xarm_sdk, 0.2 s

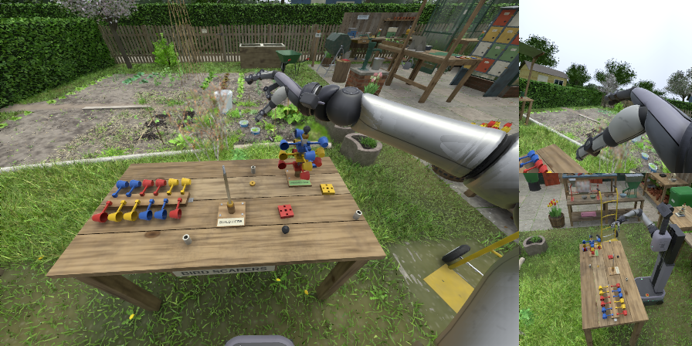R 556 7 507, 15 87 -47, 76 20 62, 81, tips 13 -11 103, 20 89 104, 5 90 105, -9 34 56. Base. Head 0 43. Camera 134 -2 656, 73 0 -68, -1 -100 0
arm.set_servo_cartesian([555.7, 7.5, 507.1, 127.3, -38.9, 144.4])
arm.set_gripper_position(850)
arm.move_thumb(12.6, -10.6, 103.2)
arm.move_index(19.8, 88.9, 104.3)
arm.move_middle(5.3, 89.6, 105.3)
arm.move_ring(-8.7, 33.8, 55.7)
base.move(0.0, 0.0, 0.0)
head.move(-0.4, 42.7)

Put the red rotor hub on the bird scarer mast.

arm.set_servo_cartesian([500.5, 36.2, 433.8, 159.5, -47.1, 138.4])
arm.move_thumb(12.5, -10.3, 103.3)
arm.move_middle(4.8, 89.6, 105.3)
arm.move_ring(-8.7, 33.8, 55.6)
